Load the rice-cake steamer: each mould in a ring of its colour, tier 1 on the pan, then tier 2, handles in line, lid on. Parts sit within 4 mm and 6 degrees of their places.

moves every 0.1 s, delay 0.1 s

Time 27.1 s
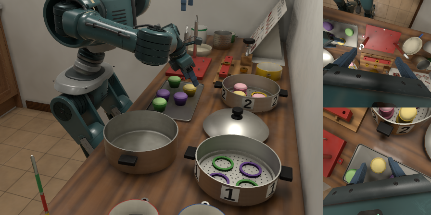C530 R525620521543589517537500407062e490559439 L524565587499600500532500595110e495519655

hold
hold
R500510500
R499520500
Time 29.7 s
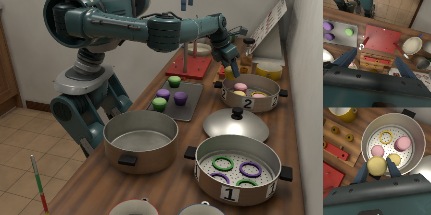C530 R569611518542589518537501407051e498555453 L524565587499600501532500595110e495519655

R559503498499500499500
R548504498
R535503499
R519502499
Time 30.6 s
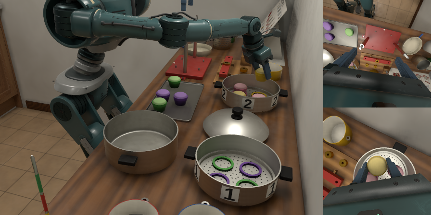C530 R592612517542589517537500407051e503559472 L524565587499600501532500595110e495519655

R501516500
R501527500
R501533500
R501531500
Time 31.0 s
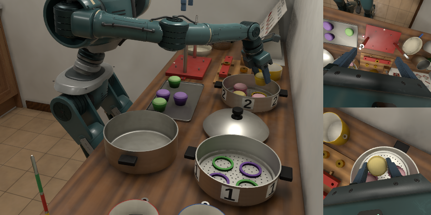C530 R592620517542589517537500407051e503564474 L524565587499600500532500595110e495519655

R500525500
R500517500
R500510500500500500511
R500505500
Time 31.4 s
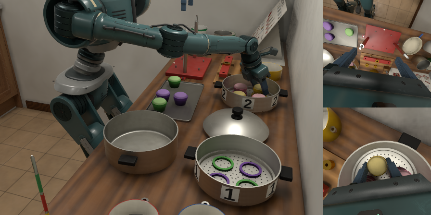C530 R593629517543589517537500407051e503568476 L524565587499600501532500595110e495519655

hold
hold
hold
hold
R500491500
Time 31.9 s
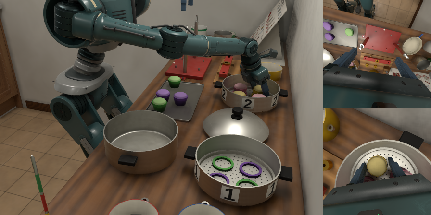C530 R593630517542589517537500407062e503569476 L524565587499600500532500595110e495519655

R500481500
R498469500500501501500
R493465502500503502500
R481472505499506503500
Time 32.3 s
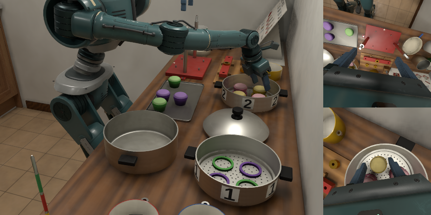C530 R591619517542589516536500407062e503562473 L524565587499600500532500595110e495519655

R466486509498510505500
R451496512498515507500
R442499515498518509500
R436501517498519511500
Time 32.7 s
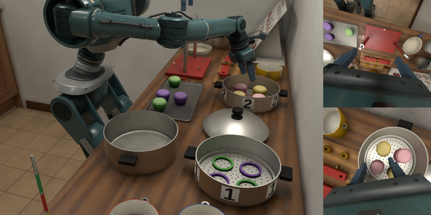C530 R573615523535593506517500401062e502556465 L524565587499600500532500595110e495519655

R435501517499520511500e500489497
R435503517500520511500
R434505517501520512500
R433507519501520512500
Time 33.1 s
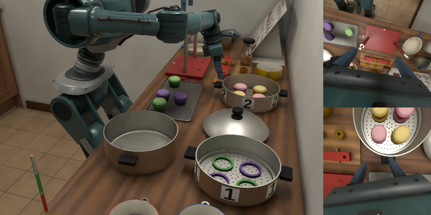C530 R545616530521598498488501401062e502553464 L524565587499600500532500595110e495519655

R434508519502520511500
R435508519503519511500
R439507517503518510500
R452506514503514508500
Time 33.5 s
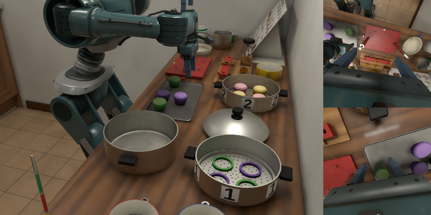C530 R519619538506600498461500408062e502557466 L524565587499600501532500595110e495519655

R466504510503510506500
R482502506
R494501503500502502500
hold
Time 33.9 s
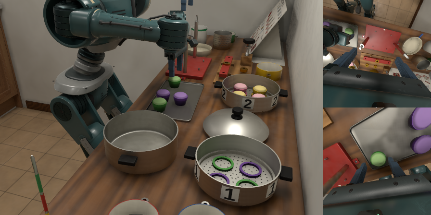C530 R510621540501600500453501412062e502559466 L524565587499600501532500595110e495519655

R500500500
hold
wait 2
R500505499
R499510498501500500500
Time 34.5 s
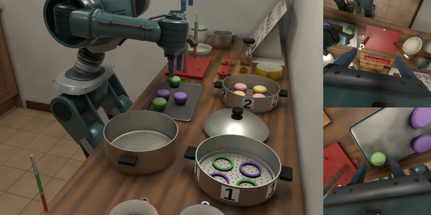C530 R510621541500600500453500412062e503559467 L524565587499600500532500595110e495519655

R499518498
R500523499
R500520500
R500513500
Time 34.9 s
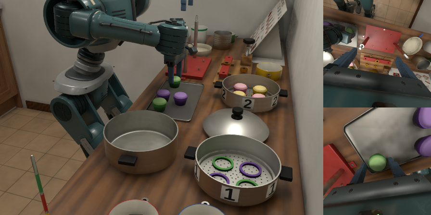C530 R509628540500600500453500412062e502563466 L524565587499600501532500595110e495519655

R500507500
hold
R500500500
R500499500500500500487
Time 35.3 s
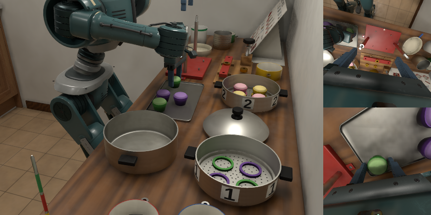C530 R509631540500600501453501412062e502565467 L524565587499600501532500595110e495519655

hold
R500500500
hold
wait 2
R501492497
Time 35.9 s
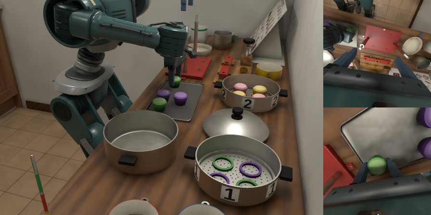C530 R509631540500600501453501412052e502565467 L524565587499600501532500595110e495519655

R502481491
R506466477
R509458463
R513463448
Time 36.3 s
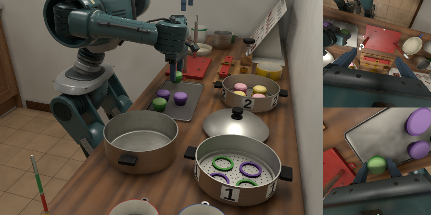C530 R511618531501600501453501412052e500557457 L524565587499600500532500595110e495519655

R515477439e477483448
R516490435e471489448
R515497435
R515501435499500500500
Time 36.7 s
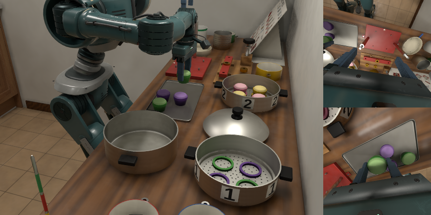C530 R517612505501600501453501412052e488553436 L524565587499600500532500595110e495519655

R516501435
R516501435
R515500435
R515500435
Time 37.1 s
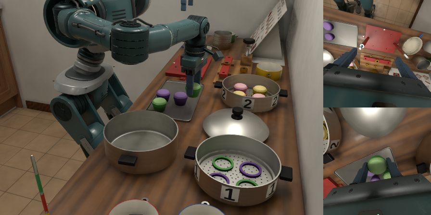C530 R522612481501600501453501412052e476553424 L524565587499600500532500595110e495519655

R515500435
R515500436
R515500436
R515501435499500501500
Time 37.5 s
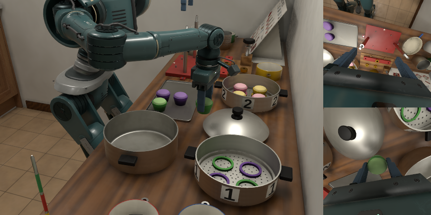C530 R529612450501600501453502412052e463553415 L524565587499600500532500595110e495519655

R514501436e492498495
R514500438e496498498
R514499441e501499500
R511500453e504500502
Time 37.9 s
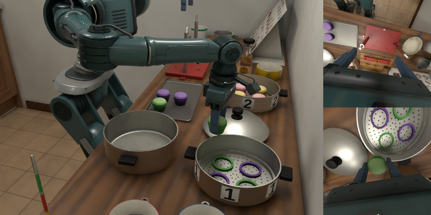C530 R535612424500600501452501412052e461553414 L524565587499600500532500595110e495519655

R508500467
R505500484
R502500495
R501500500
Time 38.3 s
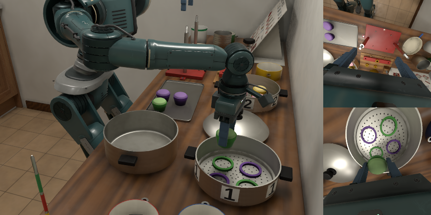C530 R537612414501600501453501412052e462553415 L524565587499600501532500595110e495519655

hold
hold
R500507500
R500515501
R500526501
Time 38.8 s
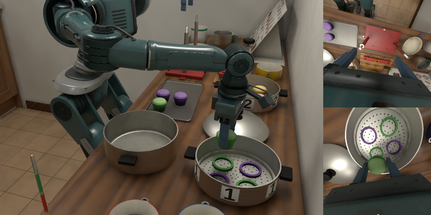C530 R537615415500600501453501412052e462554415 L524565587499600500532500595110e495519655

R501532502
R501531502
R501525502500499500500
R500517501
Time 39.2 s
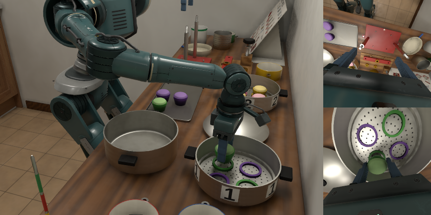C530 R537627415500600501453501412052e464560416 L524565587499600501532500595110e495519655

R500511501500500500511
hold
hold
R500500500
